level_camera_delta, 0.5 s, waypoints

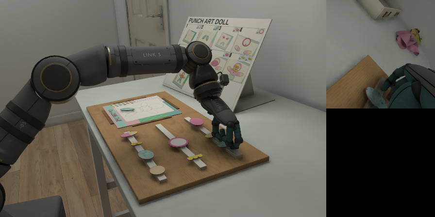R 121 328 585, 0 100 0, 40 0 -91, 18, tips 13 18 90, 14 61 91, 5 36 62. Camera 1129, -3 36 93, 100 7 0

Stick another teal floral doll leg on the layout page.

R500502501500500500494t501505500i501495500m500500500
